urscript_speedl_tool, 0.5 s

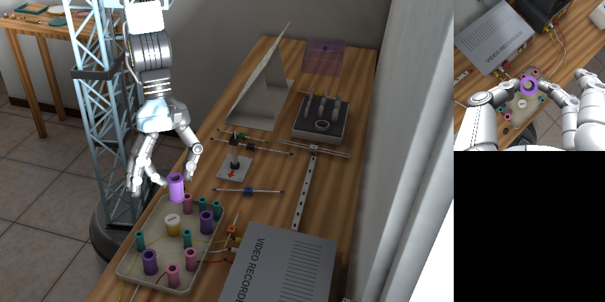R -119 641 748, 16 88 -45, -90 -5 -43, 31, tips 0 -29 175, 30 95 176, 0 25 177, -30 95 176. Camera 937, 0 61 79, 100 0 0

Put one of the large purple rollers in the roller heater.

speedl(in_tool([0.146, -0.045, -0.188, 0.10, 0.01, -0.19]), a=5)
rq_move(227)
set_thumb([0.000, 0.000, 0.000])
set_index([0.000, 0.000, 0.000])
set_middle([0.000, 0.000, 0.000])
set_ring([0.000, 0.000, 0.000])
